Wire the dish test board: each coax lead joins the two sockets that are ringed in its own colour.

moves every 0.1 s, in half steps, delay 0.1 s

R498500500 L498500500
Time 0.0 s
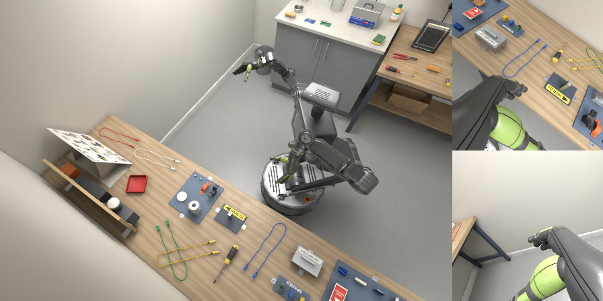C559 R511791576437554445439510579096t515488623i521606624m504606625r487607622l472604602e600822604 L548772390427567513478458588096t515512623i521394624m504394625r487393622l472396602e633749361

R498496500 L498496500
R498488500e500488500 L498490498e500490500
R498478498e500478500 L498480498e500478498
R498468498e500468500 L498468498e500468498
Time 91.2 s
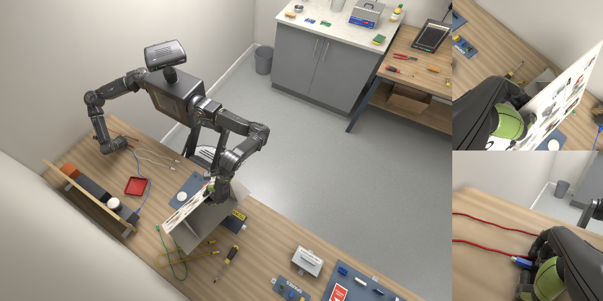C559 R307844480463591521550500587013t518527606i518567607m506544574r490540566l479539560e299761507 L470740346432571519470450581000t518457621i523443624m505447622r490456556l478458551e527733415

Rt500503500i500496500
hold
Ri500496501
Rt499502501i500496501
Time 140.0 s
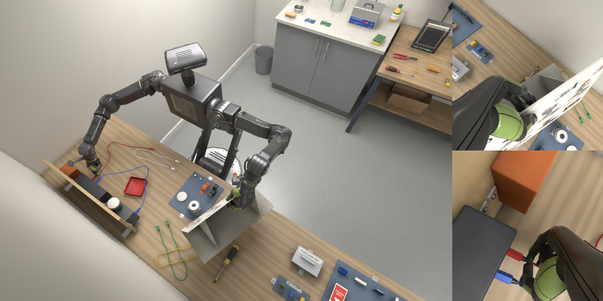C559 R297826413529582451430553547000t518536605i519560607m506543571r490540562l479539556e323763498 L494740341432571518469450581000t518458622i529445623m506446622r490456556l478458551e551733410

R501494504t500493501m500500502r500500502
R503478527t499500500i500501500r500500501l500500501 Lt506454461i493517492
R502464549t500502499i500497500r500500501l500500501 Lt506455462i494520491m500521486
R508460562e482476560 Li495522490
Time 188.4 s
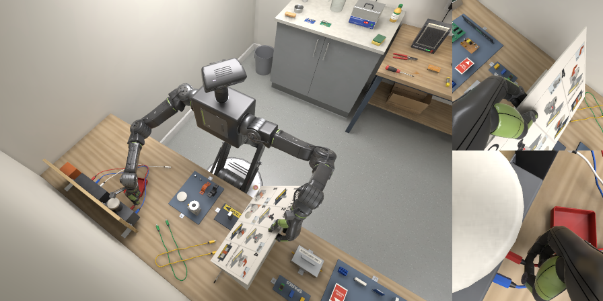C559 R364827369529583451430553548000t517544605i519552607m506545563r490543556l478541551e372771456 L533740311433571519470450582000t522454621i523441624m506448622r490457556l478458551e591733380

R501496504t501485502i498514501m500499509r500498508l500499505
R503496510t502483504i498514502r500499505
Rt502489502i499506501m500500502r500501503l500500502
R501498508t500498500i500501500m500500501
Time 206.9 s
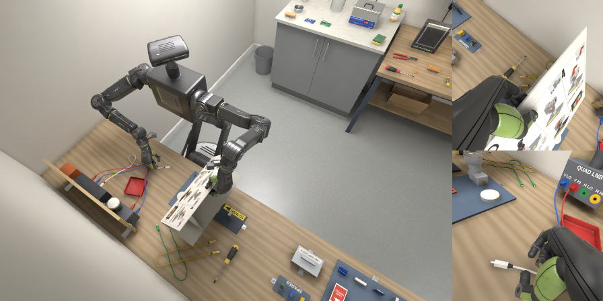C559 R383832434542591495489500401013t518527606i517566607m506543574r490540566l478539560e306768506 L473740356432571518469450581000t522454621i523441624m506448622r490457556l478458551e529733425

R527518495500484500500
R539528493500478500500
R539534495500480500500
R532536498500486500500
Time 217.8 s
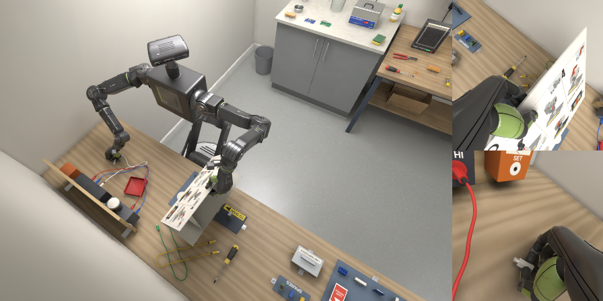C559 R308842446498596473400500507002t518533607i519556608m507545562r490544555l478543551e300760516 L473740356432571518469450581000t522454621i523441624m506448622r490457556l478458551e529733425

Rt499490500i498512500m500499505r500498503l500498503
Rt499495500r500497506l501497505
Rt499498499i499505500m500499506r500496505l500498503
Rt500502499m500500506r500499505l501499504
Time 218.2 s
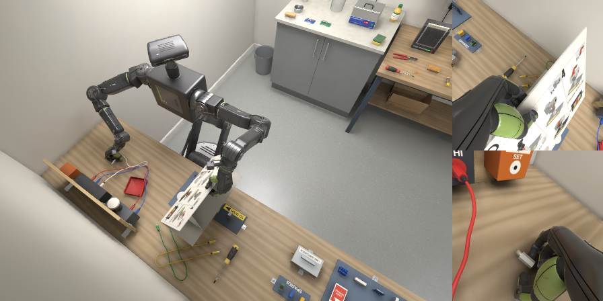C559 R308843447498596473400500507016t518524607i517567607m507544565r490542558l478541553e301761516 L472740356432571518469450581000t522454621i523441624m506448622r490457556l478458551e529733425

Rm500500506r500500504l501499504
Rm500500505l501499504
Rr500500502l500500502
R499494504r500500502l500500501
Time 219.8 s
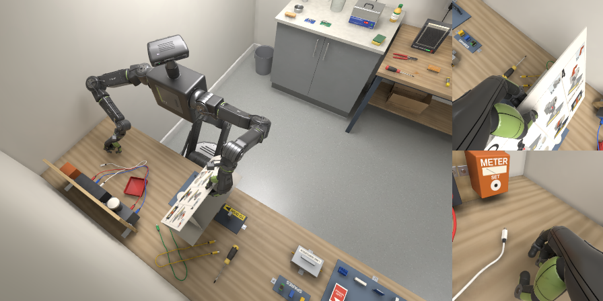C559 R309832456497591458400500507014t518526606i517567608m507544574r490540566l479539559e297756531 L473740355432571518469450581000t522454621i523441624m506448622r490457556l478458551e529733425

R499500504
hold
hold
hold
R488478502498506504500
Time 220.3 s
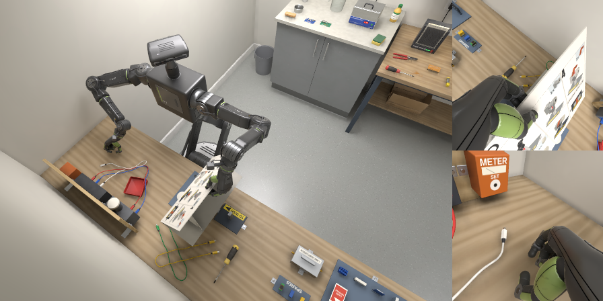C559 R309832456497591458400500507014t518526606i517567608m507544574r490540566l479539559e298756531 L473740356432571518469450581000t522454621i523441624m506448622r490457556l478458551e529733425

R473454503495514509500
R457434505490522513500
R445426505488528517500
R433436506481534520500e498484504
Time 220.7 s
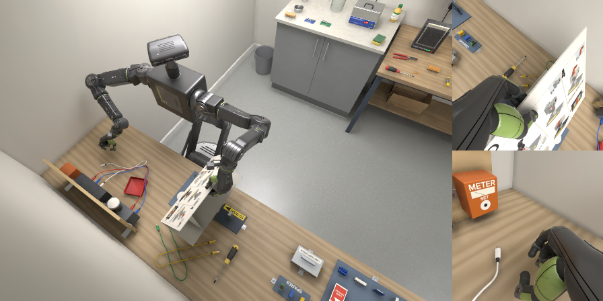C559 R301822456485588455402494520014t518526606i517567608m507544574r490540566l479539559e297754533 L473740356432571518469450581000t522454621i523441624m506448622r490457556l478458551e529733425

R431458505475538521500
R441482505475534521500
R459500503480524516500e505532495
R479504503489512509500
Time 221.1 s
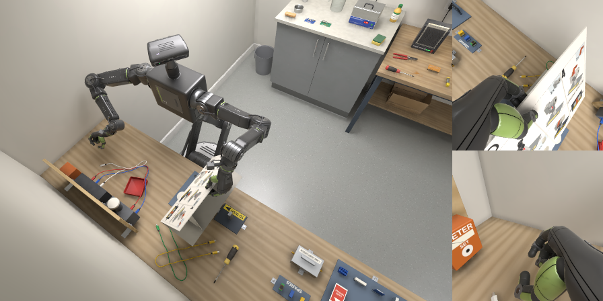C559 R287814457461576448412486545014t518526606i517567608m507544574r490540566l479539559e297753533 L473740356432571518469450581000t522454621i523441624m506448622r490457556l478458551e529733425

hold
hold
hold
hold
hold
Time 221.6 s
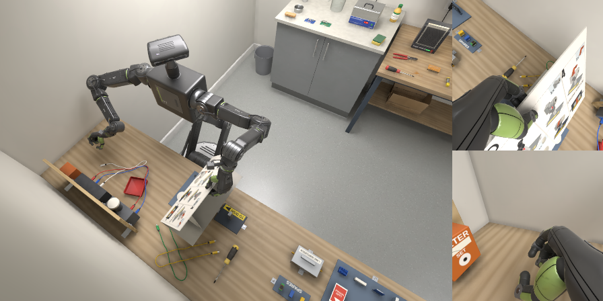C559 R286815457458574447414485548014t518526606i517567608m507544574r490540566l479539559e298756533 L473740356432571518469450581000t522454621i523441624m506448622r490457556l478458551e529733425

R498500502
hold
hold
hold
B500503502
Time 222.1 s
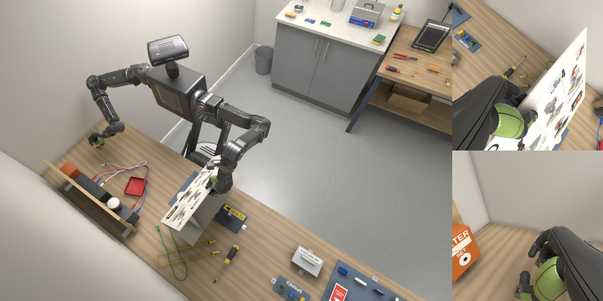C559 R285815457458574447414485548014t518526606i517567608m507544574r490540566l479539559e298756533 L473740356432571518469450581000t522454621i523441624m506448622r490457556l478458551e529733425

B501510507
B503522514
B504533520
B505543526
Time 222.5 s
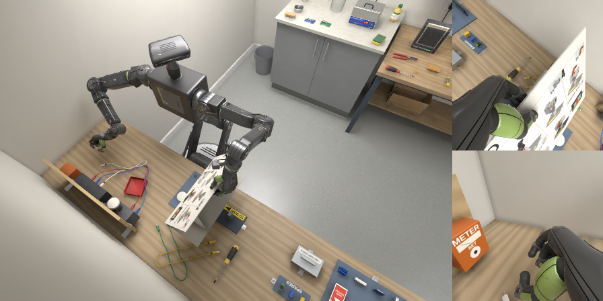C559 R290815450460574446412486546014t518526606i517567608m507544574r490540566l479539559e300756527 L480739354432572516467451581000t522454621i523441624m506448622r490457556l478458551e534733424

B506550531
B506554535
B505556536
B505556536
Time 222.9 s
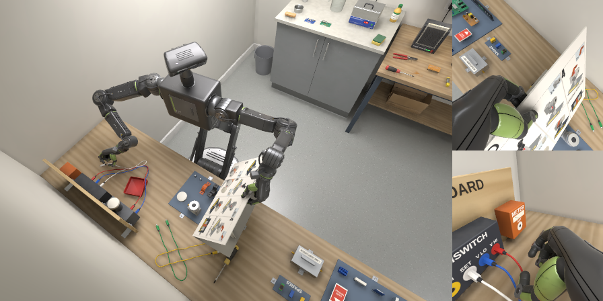C559 R316815421465574443408485537014t518526606i517567608m507544574r490540566l479539559e316756502 L514740344431571510459450577000t522454621i523441624m506448622r490457556l478458551e558733421

B506554534
B505548531
B504541526
B504531520
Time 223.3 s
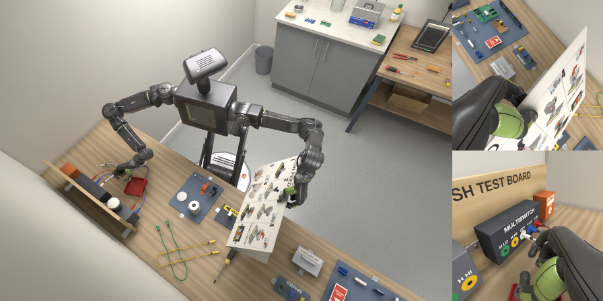C559 R343814397470574440405485528014t518526606i517567608m507544574r490540566l479539559e335756477 L548740340430571503452450572000t522454621i523441624m506448622r490457556l478458551e585733420

B503521513
B501509506
hold
hold
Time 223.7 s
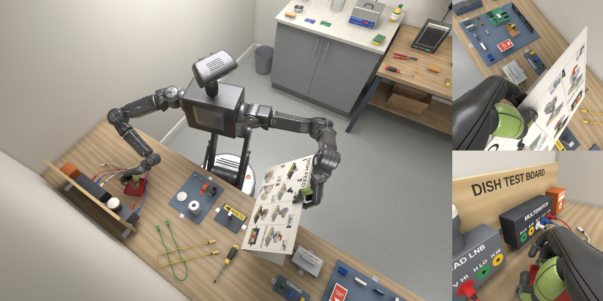C559 R352815389472574439404485525014t518526606i517567608m507544574r490540566l479539559e344756467 L559740339430571500450450571000t522454621i523441624m506448622r490457556l478458551e596733421

hold
hold
hold
hold
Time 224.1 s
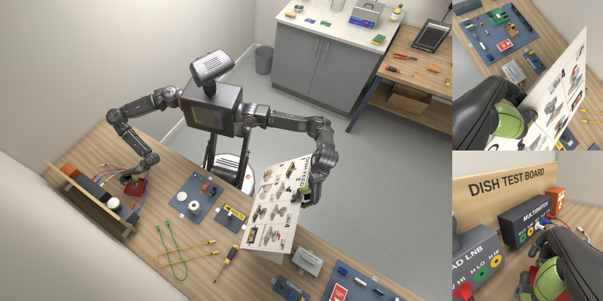C559 R352815390473574438404485525014t518526606i517567608m507544574r490540566l479539559e344756466 L558740339430571500450450571000t522454621i523441624m506448622r490457556l478458551e596733421

hold
hold
R476492529500506498500e492506535
R453484557499512496500 L499496504
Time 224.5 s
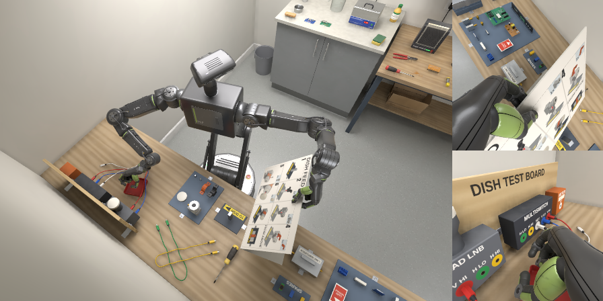C559 R350814391472574439405485526014t518526606i517567608m507544574r490540566l479539559e344757469 L559740339430571500450450571000t522454621i523441624m506448622r490457556l478458551e596733421

R429480582499516496500
R415478596499520496500
R409484601501526494500
R407490599503530492500
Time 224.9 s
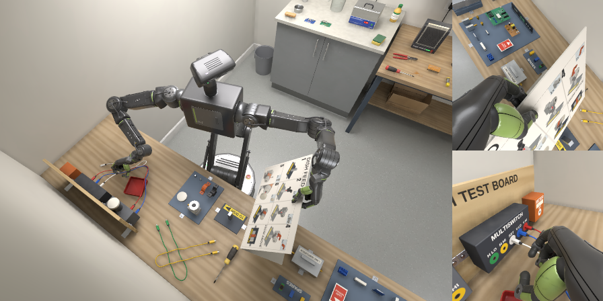C559 R335810408467575442408488538014t518526606i517567608m507544574r490540566l479539559e341753485 L559740340430571500450450571000t522454621i523441624m506448622r490457556l478458551e596734421

R403500597505534491500
R403510595505540489500
R406528589508550485500
R413542580508558483500
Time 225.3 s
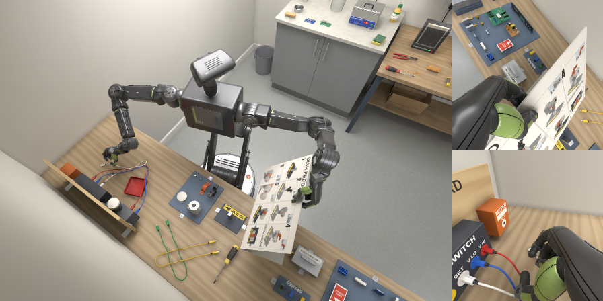C559 R314812429459579455421493561014t518526606i517567608m507544574r490540566l479539559e342748503 L559740340430571500450450571000t522454621i523441624m506448622r490457556l478458551e596733421

R439548555508556483500
R466548528506548485500
R478548517506544487500
R484546512503544488500
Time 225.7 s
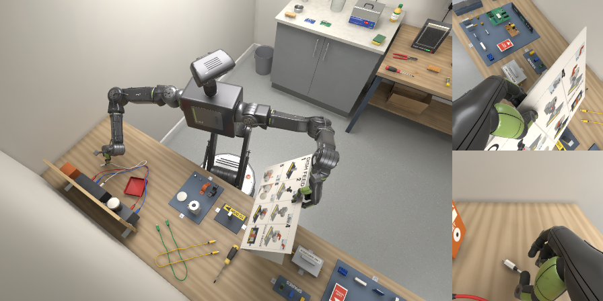C559 R302823440456587477450498587014t518526606i517567608m507544574r490540566l479539559e341750498 L559740340430571500450450571000t522454621i523441624m506448622r490457556l478458551e596733421

R489548507502544488500
R495540507502532488500
R497518506
hold
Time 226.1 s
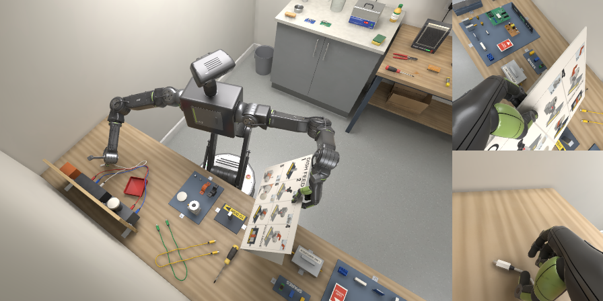C559 R300833442459591490475500597014t518526606i517567608m507544574r490540566l479539559e342760490 L559740339430571500450450571000t522454621i523441624m506448622r490457556l478458551e596733421

hold
hold
hold
hold
R502498500 L500496502
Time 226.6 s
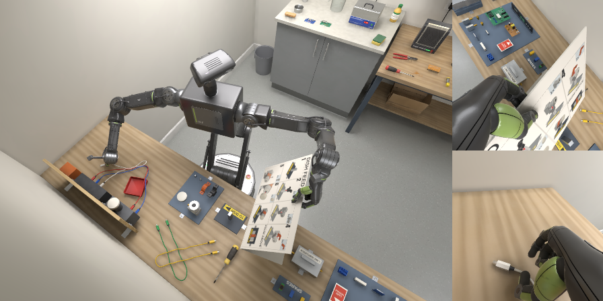C559 R300832442459591489475500597014t518526606i517567608m507544574r490540566l479539559e342760490 L559740339430571500450450571000t522454621i523441624m506448622r490457556l478458551e596733421

R502498500
hold
hold
R482512498500496500500e503512494
R464526495500494500500e505520491
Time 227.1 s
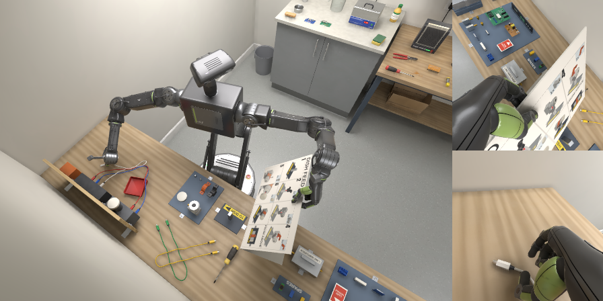C559 R301832442459591489475500597014t518526606i517567608m507544574r490540566l479539559e342760489 L559740339430571500450450571000t522454621i523441624m506448622r490457556l478458551e596733421

R460536495500494500500
R466538496500494500500
R474536497
R486528498
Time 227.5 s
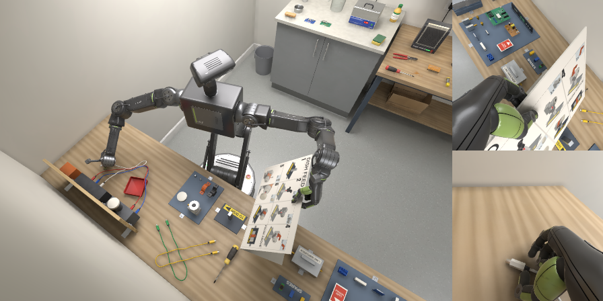C559 R293840441460591488471500596014t518526606i517567608m507544574r490540566l479539559e343764486 L559740339430571500450450571000t522454621i523441624m506448622r490457556l478458551e596733421

R494516499
hold
Rt499500501
Rt500504501i501495500
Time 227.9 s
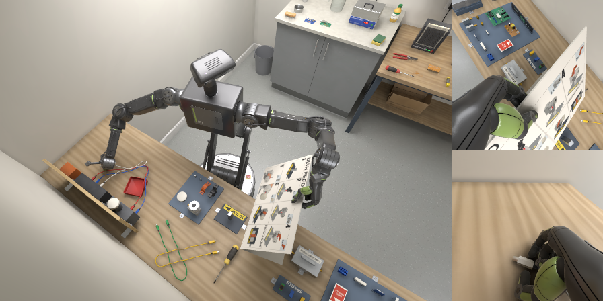C559 R291844440460591488470500595014t518527605i517567607m507544574r490540566l479539559e344767484 L559740339430571500450450571000t522454621i523441624m506448622r490457556l478458551e596733421

hold
Ri501495500
Rt499503500i500495500
Ri500495500
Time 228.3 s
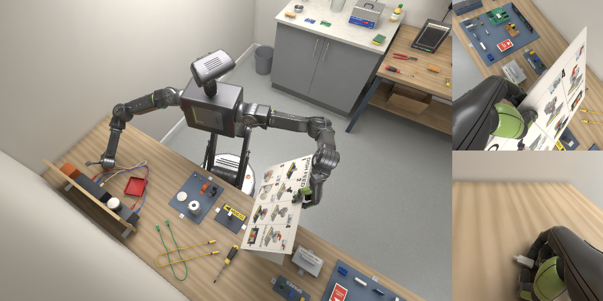C559 R291844440460591487470500595008t518530606i518562607m507544574r490540566l479539559e344767484 L559740339430571500450450571000t522454621i523441624m506448622r490457556l478458551e596733421

R499502506500500500500t499503500i500495500
Rt500503500i501495500
Ri501495500
Rt500504498i501496497r500500499
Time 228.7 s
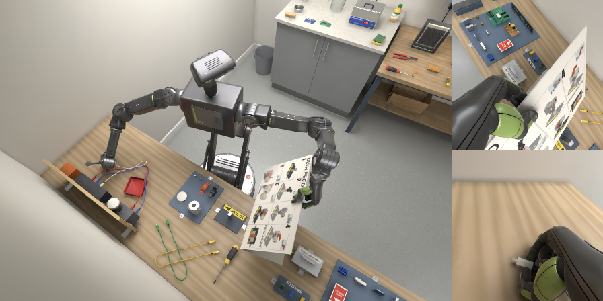C559 R291844440460591487470500595003t518532606i518557608m507544574r490540566l479539559e344767484 L559740339430571500450450571000t522454621i523441624m506448622r490457556l478458551e596733421

Rt500510495i501491494m500500497r500500497l500500498
Rt501514492i502487491l501500497
R500500502t501513493m500500497r500500497
Rt501514493i503486492m500500497r500500497l501501497
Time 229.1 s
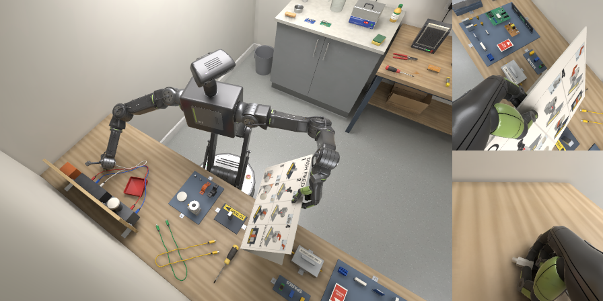C559 R291844440460591487470500595000t518534605i519556607m507544571r490540563l479539557e344767484 L559740339430571500450450571000t522454621i523441624m506448622r490457556l478458551e596733421

Rt500512494i501487493m500500497r500500497
Rt501513493i502486492m500500497r500500497l500500498
R500496502t502517490i503483489m500500497r500500497l500500498
R501474504498498500500t504527482i506475480m500500497
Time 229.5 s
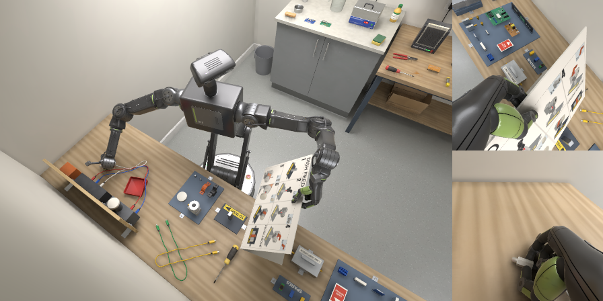C559 R291844440460591487470500595000t518535605i519556607m507544568r490540560l479540554e344767484 L559740339430571500450450571000t522454621i523441624m506448622r490457556l478458551e596733421

R501450506498492498500t504529479i507474478m500500497r500501498l500501498
R489442509493476489500t503525483i506477482m500500497r500501498l500501498
R475448509490460481500t502521486i505480485m500500497r500501497l500501498
R462454511489448476500t502517490i504483489l500501498
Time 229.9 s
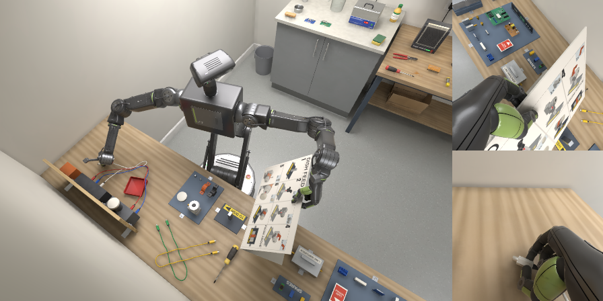C559 R291836440464592482462503593000t518535606i519556607m507544564r490541557l479540552e342761490 L559740339430571500450450571000t522454621i523441624m506448622r490457556l478458551e596733421

R459462509489442472500t501514492i503485491m500501499r499501499
R455468504491440473500t501516490i503484489r499502500l500501500
R454474498495446475500t502520487i504481486
R455490488498462482500t503523484i505478483
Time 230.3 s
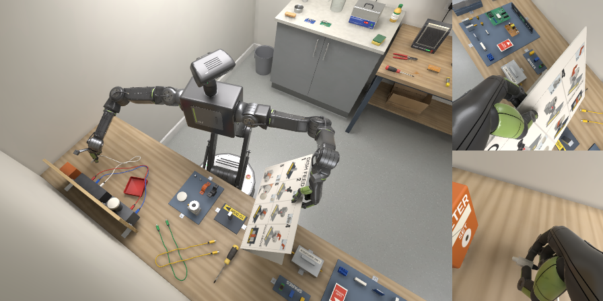C559 R283827441493594466430519569000t518535606i519556608m507545562r490542556l478542550e342751502 L559740340430571500450450571000t522454621i523441624m506448622r490457556l478458551e596733421

R458504481499478490500t503523485
R473508487501490496500t502519488i504482487r500501499l500500499
Ri504481487
hold
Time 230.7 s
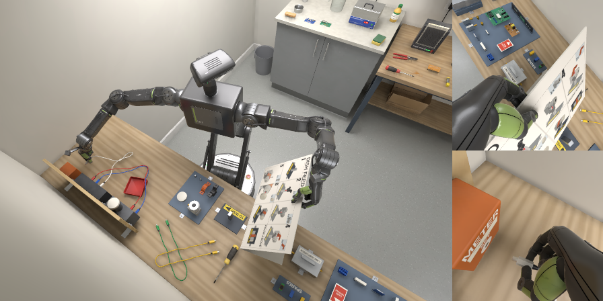C559 R275827438508594466420527554000t518535606i519555608m507545562r490543556l478542550e342754497 L558740339430571500450450571000t522454621i523441624m506448622r490457556l478458551e596733421

Rt501515491i503485490
Rl501500501
hold
R495500491496502503500
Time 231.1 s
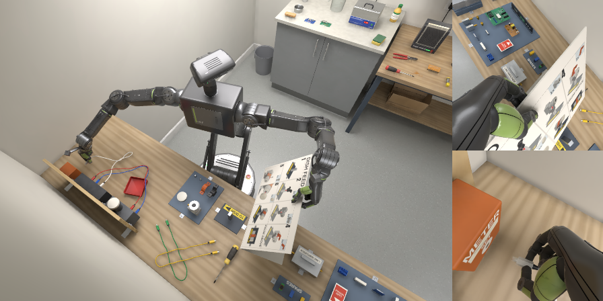C559 R275827438507594466420526554000t518535606i519556608m507545562r490544555l478542550e342754497 L559740339430571500450450571000t522454621i523441624m506448622r490457556l478458551e596733421

R485500476489504509500
R478498467487506510500
R476498465489504507500
R481498473
